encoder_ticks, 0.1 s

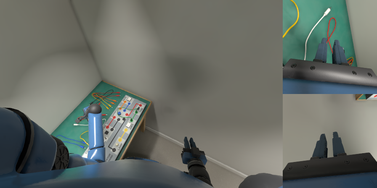R joints 0 -62 144 0 -21 0, 284 -216 255, 87 0 -49, 0 100 0, 18. L joints 23 -8 105 -33 -79 -67, 382 470 113, 8 61 -79, 69 54 48, 18. Torso joints 805. Base. Camera 101 11 900, 57 9 -82, 16 -99 0
2049,1348,3684,2052,1805,2043,18,2306,1962,3243,1674,1154,1290,18,805,0,0,2048

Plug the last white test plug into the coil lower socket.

2050,1348,3684,2052,1805,2043,18,2337,1998,3194,1674,1160,1169,18,805,0,0,2048
